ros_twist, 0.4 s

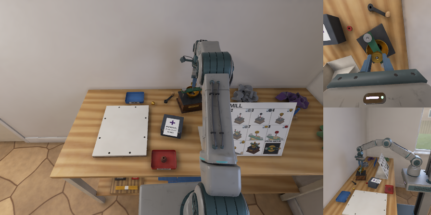R 725 -88 194, 0 1 -100, 96 -26 0, 31. Base. Head -3 49. Camera 2 146 801, 66 -3 -75, -5 -100 0

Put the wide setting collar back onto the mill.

twist: {linear: {x: -0.001, y: 0.000, z: -0.086}, angular: {x: 0.00, y: 0.00, z: 0.00}}
gripper: {position: 0.000}
cmd_vel: {linear: {x: 0.000, y: 0.000}, angular: {z: 0.000}}
head: {pan: 0.00, tilt: 0.00}
